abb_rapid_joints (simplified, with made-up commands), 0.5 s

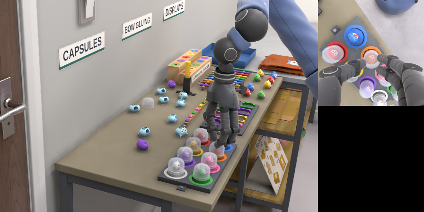R joints 4 134 11 131 -67 40 72, 478 -453 856, 1 0 -100, 33 94 0, 22, tips 0 -22 177, 15 23 178, -15 23 178. Torso joints 296. Base. Camera 1520 265 1452, -68 -63 -37, -69 72 5
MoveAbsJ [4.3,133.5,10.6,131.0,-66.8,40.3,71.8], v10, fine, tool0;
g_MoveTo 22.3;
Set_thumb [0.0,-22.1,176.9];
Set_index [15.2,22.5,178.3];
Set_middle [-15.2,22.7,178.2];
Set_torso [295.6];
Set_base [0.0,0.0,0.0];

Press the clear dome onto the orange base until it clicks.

MoveAbsJ [4.2,134.0,10.9,130.8,-67.0,40.5,71.7], v10, fine, tool0;
g_MoveTo 11.1;
Set_thumb [0.0,-15.6,175.8];
Set_index [15.2,14.8,177.2];
Set_middle [-15.2,16.3,177.1];
